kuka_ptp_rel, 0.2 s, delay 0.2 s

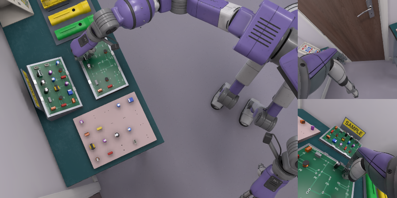R joints 9 65 47 81 58 -65 8, 397 -689 822, 3 -2 -100, 82 -57 4, 8, tips 15 31 125, 15 64 126, 6 44 65, -11 43 57. L joints 123 22 -59 113 60 -115 75, 502 19 1020, 0 0 -100, -100 0 0, 96, tips 15 12 123, 21 -106 124, 4 -106 125, -13 -107 122. Torso joints 299. Base. Camera 639 -280 2048, -18 -9 -98, -53 85 2

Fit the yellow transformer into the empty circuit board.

R: PTP_REL {A1 0.84, A2 1.85, A3 -1.11, A4 1.12, A5 0.02, A6 -1.25, A7 2.62}
R: GRIP(14.2)
R: SET_ring({ring_x -0.4, ring_y -0.1, ring_z 1.0})
L: PTP_REL {A1 -0.01, A2 -0.01, A3 -0.02, A4 -0.05, A5 -0.02, A6 0.03, A7 -0.03}
